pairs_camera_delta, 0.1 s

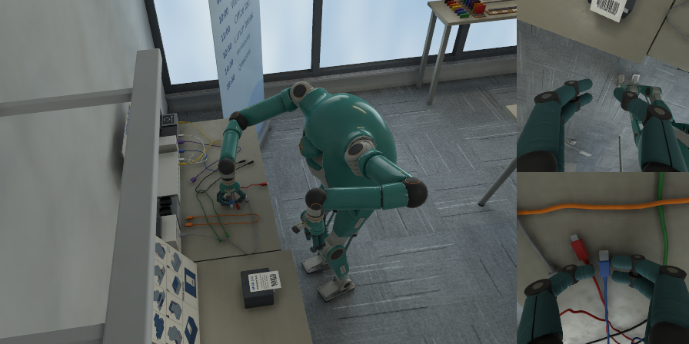R -120 142 2122, 6 70 71, -100 7 2, 21, tips 0 -19 129, 12 19 130, -12 19 130. L 191 250 1654, 2 70 72, -40 -65 64, 30, tips 0 24 145, 12 -23 146, -12 -23 146. Base. Camera 2312, -5 -73 -69

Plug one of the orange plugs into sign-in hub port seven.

R: position x=+0 y=+3 z=+3 rotation rx=-0.1 ry=-0.1 rz=+0.1 grip=+1 thumb thumb_x=+0 thumb_y=-1 thumb_z=+1 index index_x=+0 index_y=+0 index_z=+0 middle middle_x=+0 middle_y=+0 middle_z=+0 | L: position x=+0 y=+0 z=+0 grip=-1 thumb thumb_x=+0 thumb_y=+0 thumb_z=+0 index index_x=+0 index_y=+0 index_z=+0 middle middle_x=+0 middle_y=-1 middle_z=+0 | base forward=+0 left=+0 turn_left=+0.0
